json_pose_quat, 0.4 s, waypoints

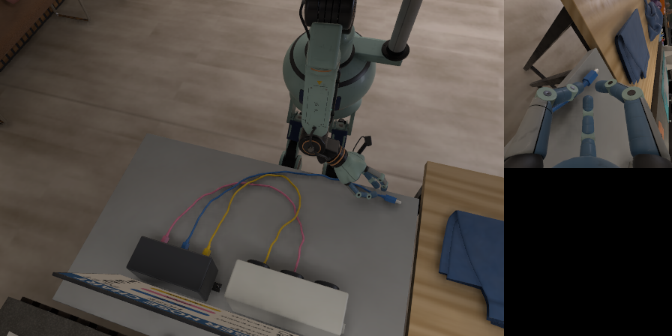R 397 232 889, 8 79 -60, 90 20 39, 19, tips 0 -16 146, 18 11 146, -14 8 146. Base. Camera 966 104 1864, -48 -21 -85, -30 95 -7
{"arm": {"position": [0.397, 0.232, 0.889], "rotation": [0.206, -0.492, -0.748, -0.395], "gripper": 0.019, "thumb": [0.000, -0.016, 0.146], "index": [0.018, 0.011, 0.146], "middle": [-0.014, 0.008, 0.146]}, "base": [0.000, 0.000, 0.000]}

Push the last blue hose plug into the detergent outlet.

{"arm": {"position": [0.400, 0.253, 0.870], "rotation": [0.199, -0.506, -0.739, -0.399], "thumb": [0.000, -0.015, 0.146]}}
